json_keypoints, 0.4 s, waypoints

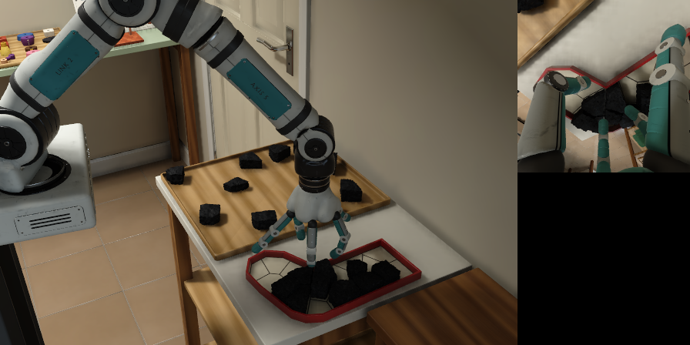R 580 -189 74, 0 0 -100, 20 -98 0, 73, tips 0 -45 146, 109 -35 133, 26 36 147, -27 36 147, -112 -37 130. Base. Camera 217 -1089 849, 23 82 -52, 96 -29 -3
{"arm": {"points": [579.9, -189.0, 194.4, 570.7, -143.7, 74.3, 589.7, -235.0, 74.6], "thumb": [0.0, -44.6, 146.4], "index": [108.7, -35.4, 133.0], "middle": [26.2, 36.3, 146.9], "ring": [-26.5, 35.7, 147.0], "little": [-112.3, -36.9, 129.6]}, "base": [0.0, 0.0, 0.000]}

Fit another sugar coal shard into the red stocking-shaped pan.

{"arm": {"points": [557.6, -102.1, 193.8, 518.7, -77.6, 73.5, 597.8, -127.5, 74.1], "index": [111.6, -36.6, 130.1], "middle": [25.9, 36.2, 146.9], "ring": [-26.5, 35.7, 146.2], "little": [-113.3, -36.9, 128.6]}, "base": [-0.2, -0.3, 0.000]}
